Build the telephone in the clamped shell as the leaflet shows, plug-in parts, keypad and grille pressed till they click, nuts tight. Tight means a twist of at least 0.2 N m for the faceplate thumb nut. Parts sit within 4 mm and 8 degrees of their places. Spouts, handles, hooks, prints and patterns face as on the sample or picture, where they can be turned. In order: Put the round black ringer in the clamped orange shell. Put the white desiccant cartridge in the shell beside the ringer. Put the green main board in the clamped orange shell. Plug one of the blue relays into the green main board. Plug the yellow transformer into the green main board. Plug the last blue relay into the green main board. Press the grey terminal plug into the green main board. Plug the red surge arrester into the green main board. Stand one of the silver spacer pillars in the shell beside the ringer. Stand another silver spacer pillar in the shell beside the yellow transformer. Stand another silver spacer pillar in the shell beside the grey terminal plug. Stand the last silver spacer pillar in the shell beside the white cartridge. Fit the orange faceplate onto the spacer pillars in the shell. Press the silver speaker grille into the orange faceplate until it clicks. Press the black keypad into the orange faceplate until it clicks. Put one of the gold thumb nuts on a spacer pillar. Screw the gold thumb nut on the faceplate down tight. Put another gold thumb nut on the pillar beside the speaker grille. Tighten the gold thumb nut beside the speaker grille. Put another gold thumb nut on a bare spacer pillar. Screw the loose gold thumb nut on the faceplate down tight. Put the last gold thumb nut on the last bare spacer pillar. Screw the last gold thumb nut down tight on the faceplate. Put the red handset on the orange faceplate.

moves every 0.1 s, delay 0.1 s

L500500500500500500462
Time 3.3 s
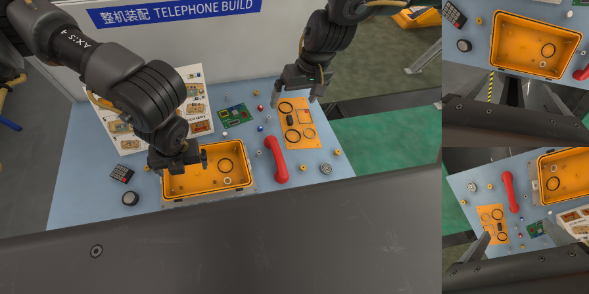C563 R551618342500600500401500483110e608538330 L471632294500600500599500517110e422540320

R501501504500498500500 L496502502500498500500e497497499
R503502510500495500500e500493499 L491505507500495500500e492493498
R507505522500488500500e498486498 L482511515500488500500e479497497
R511508535500481500500e495480499 L472518523500482500500e465508495
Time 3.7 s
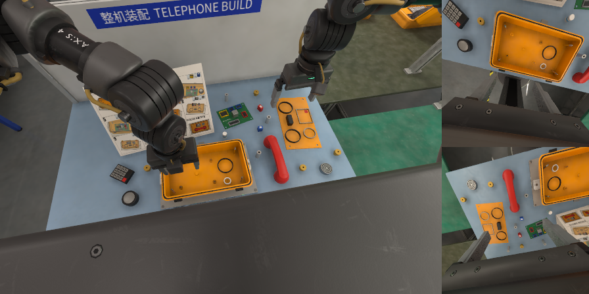C563 R552619346500600500403500476110e607535330 L468634297500600500597500524072e418538320

R514511545500476500500e491482501 L460527527500474500500
R515512551501474500500e489490504 L451533528500468500500
R514513548501476500500e489500506 L446537522500463500500
R512513540501479500500e489505507 L445538514500461500500e440537476
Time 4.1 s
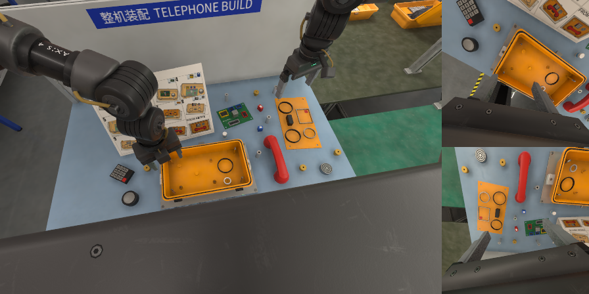C563 R557623361500600500414500449110e605531330 L453644306500600500584500555072e404544317

R509512525501486500500 L446539503501460500500
R505512511501493500500 L447540492501460500500
R501509502 L449539481501461500500
L451539471500461500500
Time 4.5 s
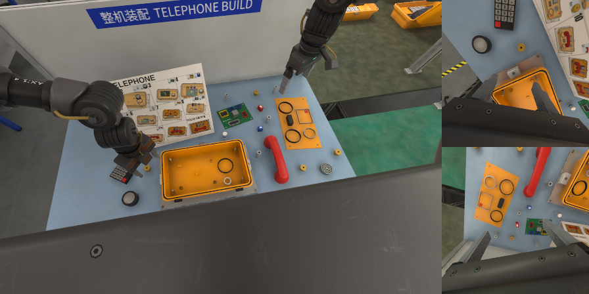C563 R560628370500600500423500436110e602533332 L432659306500600500544500590072e382558306

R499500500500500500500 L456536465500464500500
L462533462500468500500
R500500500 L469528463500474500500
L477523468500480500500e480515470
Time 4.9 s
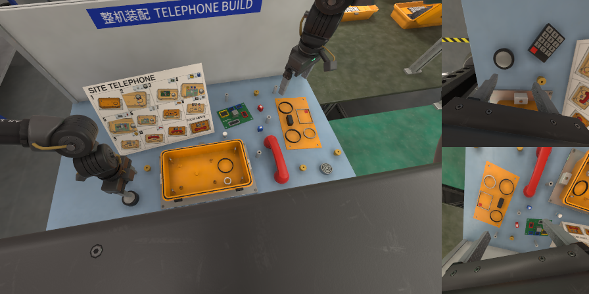C563 R560628370500600500423500436110e601534333 L416673293500600500499500600072e365570291

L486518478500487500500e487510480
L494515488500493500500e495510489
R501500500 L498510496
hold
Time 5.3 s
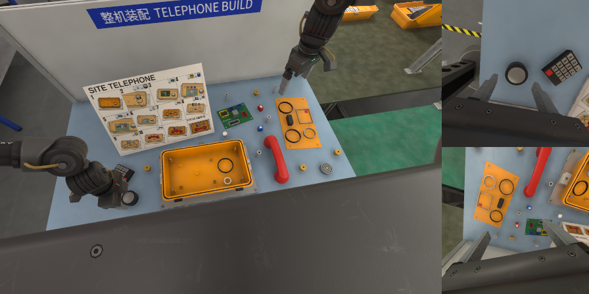C563 R560628370500600500423500436110e601534333 L411680286500600500482500598072e359575282

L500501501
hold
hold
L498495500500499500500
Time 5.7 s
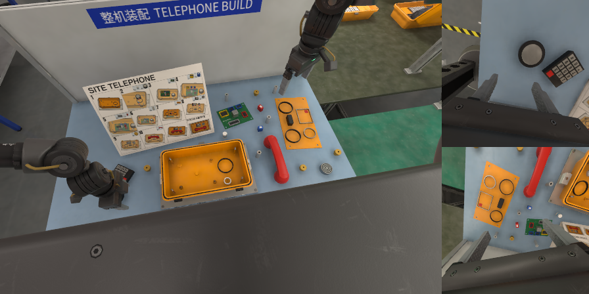C563 R560628370500600500423500436110e601534332 L411681286500600500482500598072e359576281

L493490501500497500500
L480490503501490500500
L468493505501484501500
L464499505500482501500
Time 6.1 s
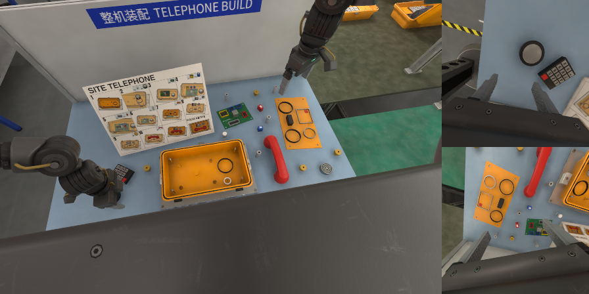C563 R560628370500600500423500436110e601534332 L404677287500600500471500596072e354572276

L468503504500485500500
L480508503500491500500
L492509501
L499507501
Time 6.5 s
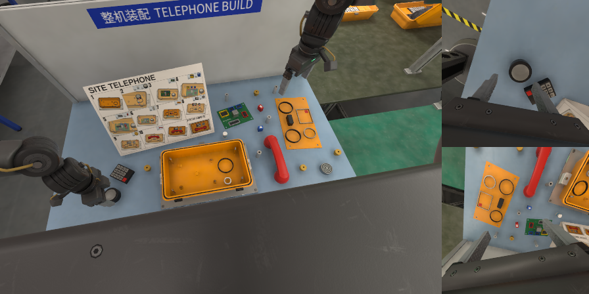C563 R560628370500600500423500436110e602534333 L396680288500600500458500591072e350572270

hold
L500500500
hold
hold
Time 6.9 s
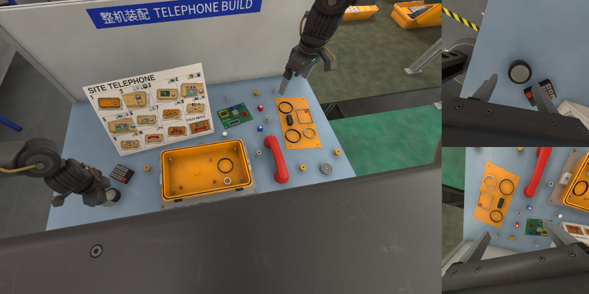C563 R560628370500600500423500436110e601534332 L396680288500600500458500591072e350572270

L499495500
L498491500
L493493501500499500500
L489499502
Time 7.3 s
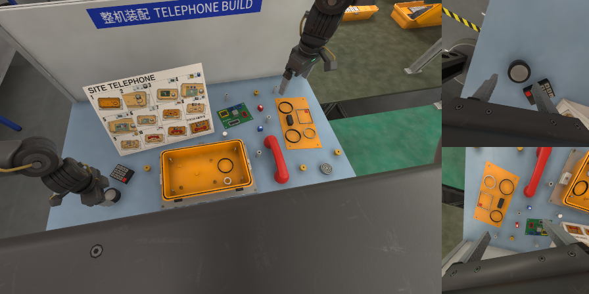C563 R560628370500600500423500436110e601534332 L395678288500600500458499591072e350571269

L490505502
L495508501
hold
hold
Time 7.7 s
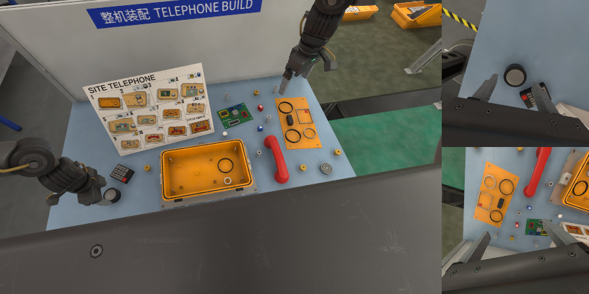C563 R560628370500600500423500436110e602534333 L392680289500600500457500590072e349571267

hold
hold
hold
L500504500
L501508500500500499500
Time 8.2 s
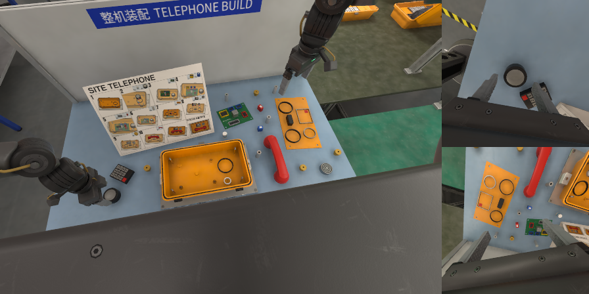C563 R560628370500600500423500436110e601534333 L392680289500600500457500590072e349571267

L501514500
L501517500e505508505
L501518500
L500516500
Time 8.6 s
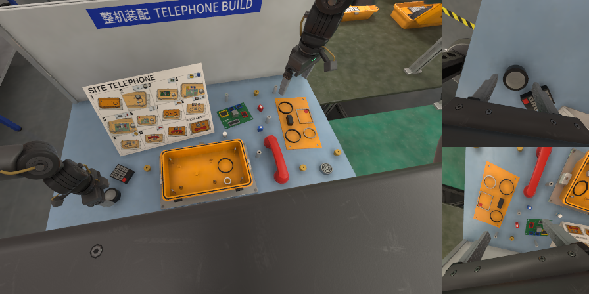C563 R560628370500600500423500436110e601534333 L392685289500600500457500590072e350574268

L500512500
L500507500
L500503500
hold
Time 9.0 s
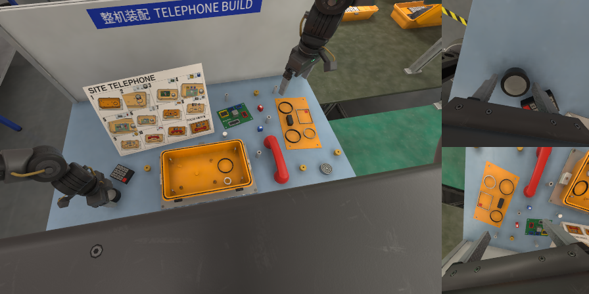C563 R560628370500600500423500436110e601534332 L392690289500600500457500591072e352577269

hold
hold
L500500500500500500472
hold
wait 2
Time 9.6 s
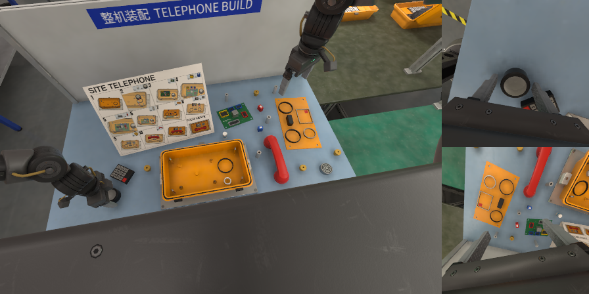C563 R560628370500600500423500436110e601534332 L392691289500600500457500591068e352577269

hold
hold
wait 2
L501492500
L503482501500499500500
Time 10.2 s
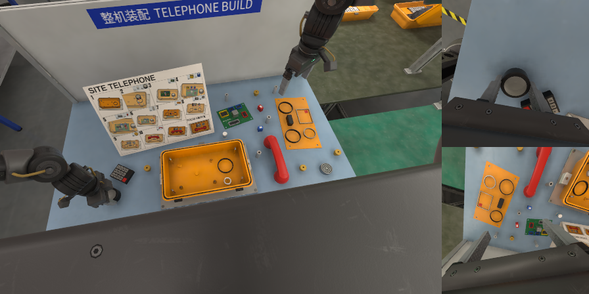C563 R560628370500600500423500436110e601534332 L392690289500600500457500591054e351577269

L510468503500496500500
L520458506500492500500
L536455509500485500500
L550460513500480500500e525486545
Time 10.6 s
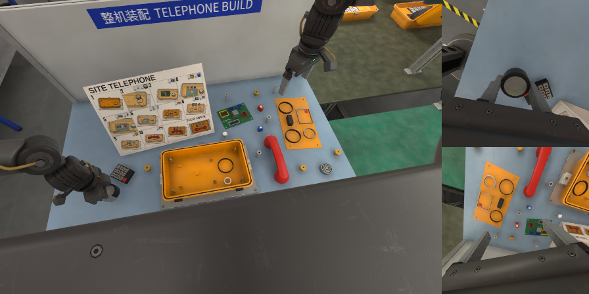C563 R560628370500600500423500436110e602534333 L400676291501600501448500586054e352570273

L561469517499476500500
L565477519499473500500
L568485519499472500500
L569490518500471500500
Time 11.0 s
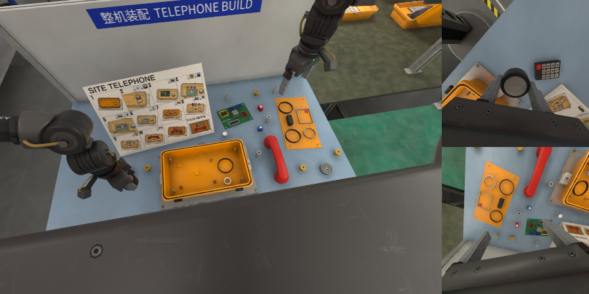C563 R560628370500600500423500436110e601534332 L424666297501600500423500563054e369569295

L569494519500471500500e569504549
L569497518500471500500e571504542
L569499519500471500500e571505534
L570499519500471500500e573496530
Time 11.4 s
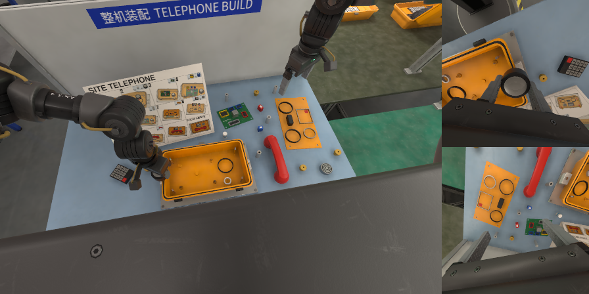C563 R560628370500600500423500436110e601534332 L450664305500600500405500530054e396570312

L570499519500471500500e573493524
L570500519500471500500
L570502519500471500500
L569506518501471499500e562518501
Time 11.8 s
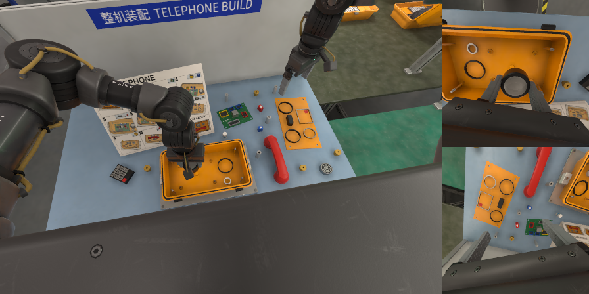C563 R560628370500600500423500436110e601534332 L478665312500600500400500491054e423570319

L562513517501474499500e557522496
L554521514500477500500
L538527511500484500500
L524530507501490500500
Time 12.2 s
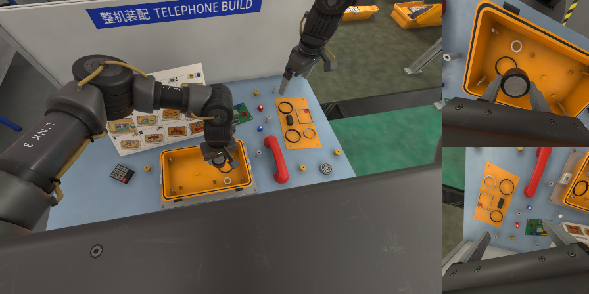C563 R560628370500600500423500436110e601534332 L498670317500600499407499463054e440576318

L510526504
L502519502501498499500
L499511501
L498507500
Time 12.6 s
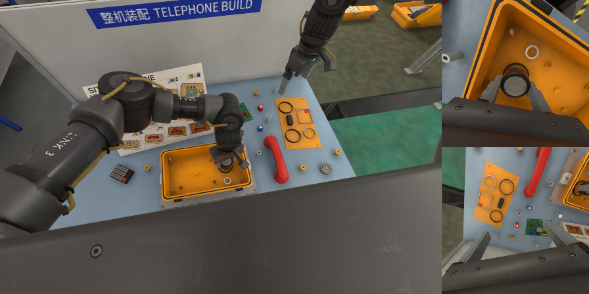C563 R560628370500600500423500436110e601534332 L502680319500600500410500457054e448584314

hold
hold
hold
hold
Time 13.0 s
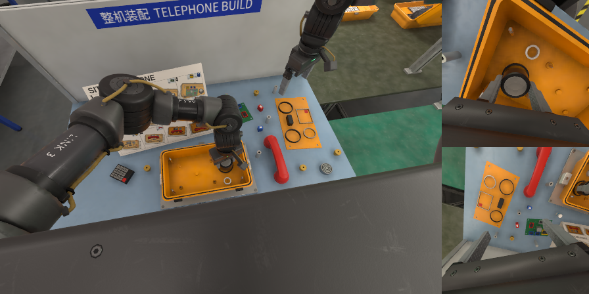C563 R560628370500600500423500436110e601534332 L502680319500600500410500457054e447584314

L500501499
L500504499500500501500
L500507499
L500508500
L500508500
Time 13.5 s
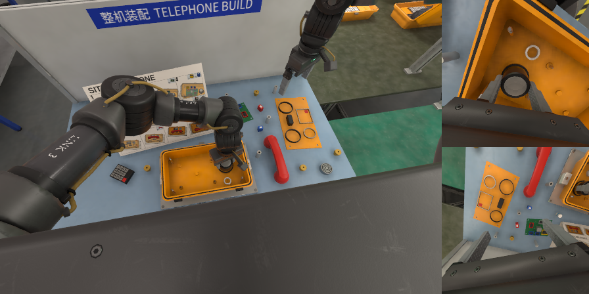C563 R560628370500600500423500436110e601534332 L502682319499600500410500457054e449586313

L500508500
L500506499
L500504500
hold
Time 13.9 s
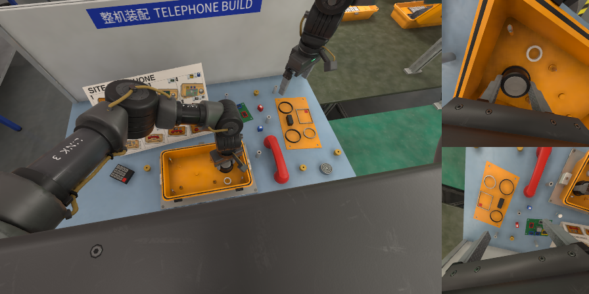C563 R560628370500600500423500436110e601534332 L502685319500600500410500457054e449587313

hold
hold
L499501500500500500516
hold
hold
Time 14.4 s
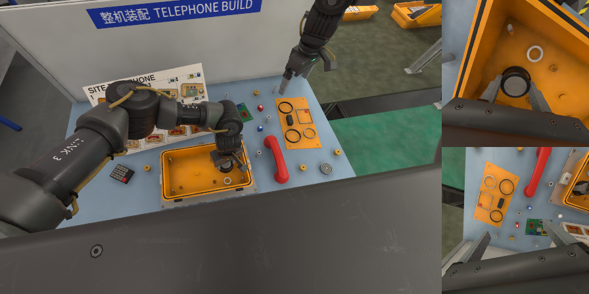C563 R560628370500600500423500436110e601534332 L502685319500600500410500457060e449587313

hold
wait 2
R500500500500500500460 L501491499
R500500500500500500460 L500482500
R500500500500500500460 L494469503500496500500
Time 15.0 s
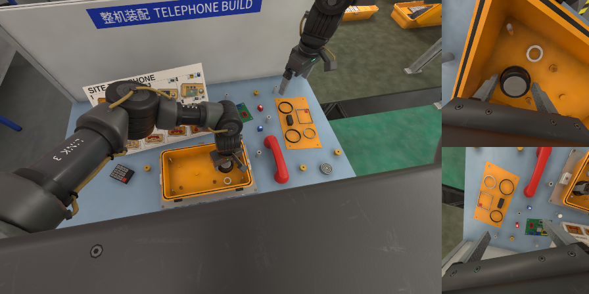C563 R560628370500600500423500436110e601534332 L502685319500600500410500457070e449587313

R499499500500500500460 L485462507500489500500e480475512
R499499500500500500460 L469465513500478500500e467470514
R498500499500500500460 L454475518499467500500e454475511
R493504498500500500472 L444486519499462500500e448480507
